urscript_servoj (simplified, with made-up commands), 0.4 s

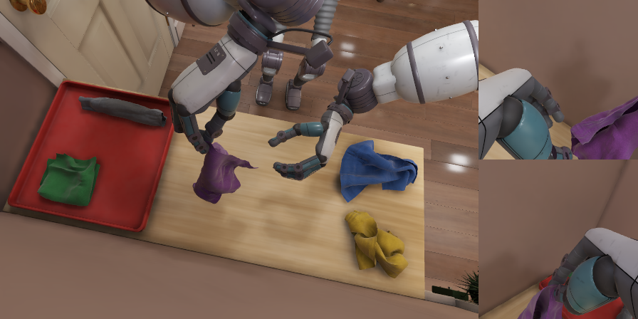R joints 113 42 -66 106 38 -115 109, 819 -241 335, 33 2 -94, 47 -87 14, 0, tips 19 61 149, 31 70 156, 5 63 154. L joints 135 27 -136 114 159 49 33, 765 -91 154, 28 -91 -29, -95 -30 2, 41, tips 21 -27 153, 30 -88 155, 6 -89 154. Torso joints 398. Base. Camera 980 -177 765, -29 -1 -96, -14 99 3
right: servoj([1.9739, 0.7352, -1.1440, 1.8578, 0.6670, -2.0115, 1.8942])
right: rq_move(255)
right: set_thumb([0.019, 0.061, 0.149])
right: set_index([0.031, 0.070, 0.156])
right: set_middle([0.005, 0.063, 0.154])
left: servoj([2.3614, 0.4771, -2.3709, 1.9904, 2.7685, 0.8593, 0.5705])
left: rq_move(167)
left: set_thumb([0.021, -0.027, 0.153])
left: set_index([0.030, -0.088, 0.155])
left: set_middle([0.006, -0.089, 0.154])
set_torso([0.398])
set_base([0.000, 0.000, 0.0000])

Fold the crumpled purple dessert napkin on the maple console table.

right: servoj([1.9661, 0.7365, -1.1466, 1.8578, 0.6645, -2.0072, 1.8972])
right: set_thumb([0.025, 0.083, 0.138])
right: set_index([0.029, 0.044, 0.144])
right: set_middle([0.007, 0.054, 0.149])
left: servoj([2.2227, 0.5530, -2.2187, 1.8514, 2.5344, 0.6280, 0.6304])
left: rq_move(175)
left: set_thumb([0.021, -0.029, 0.154])
left: set_index([0.030, -0.087, 0.155])
set_torso([0.402])
set_base([0.000, 0.000, 0.0001])
